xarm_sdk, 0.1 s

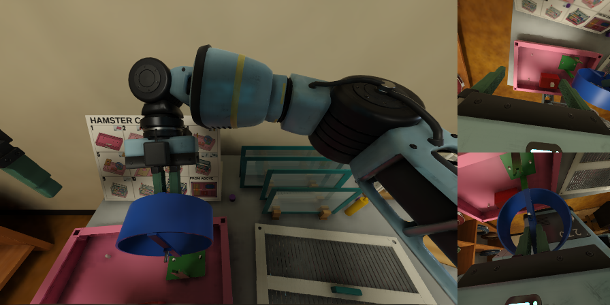R 330 106 1020, -68 -6 -73, 9 -100 0, 11. L 330 329 1081, -2 1 -100, -1 -100 -1, 110. Base. Head 0 45. Camera 207 0 1279, 71 0 -71, 0 -100 0
right.set_servo_cartesian([330.4, 106.0, 1020.0, 179.9, 43.2, 5.1])
right.set_gripper_position(87)
left.set_servo_cartesian([330.2, 329.1, 1081.4, -179.3, 0.9, -0.4])
left.set_gripper_position(850)
base.move(0.0, 0.0, 0.0)
head.move(0.0, 45.1)

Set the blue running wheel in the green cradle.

right.set_servo_cartesian([327.3, 118.4, 972.4, 180.3, 44.4, 5.2])
right.set_gripper_position(1)
left.set_servo_cartesian([330.5, 328.7, 1081.4, -179.3, 1.0, -0.4])
base.move(-0.2, -0.2, 0.0)
head.move(-0.1, 45.1)
